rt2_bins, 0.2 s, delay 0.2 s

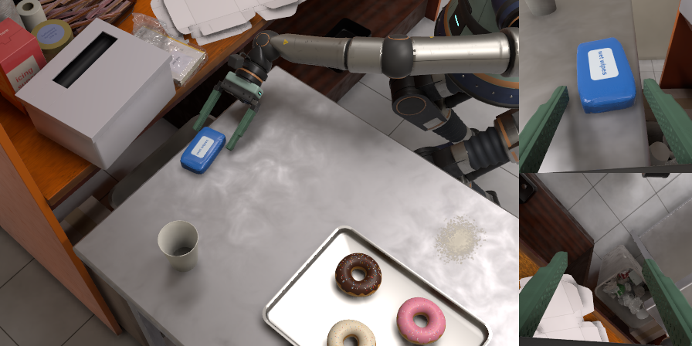R 358 -53 198, 0 0 -100, 0 100 0, 80. L 734 285 15, 57 71 -41, 77 -63 0, 80. Camera 644 1178 1225, 0 -55 -84, -100 6 -4

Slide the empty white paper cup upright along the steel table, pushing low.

0 128 128 128 128 128 128 0 128 128 128 128 128 128 0
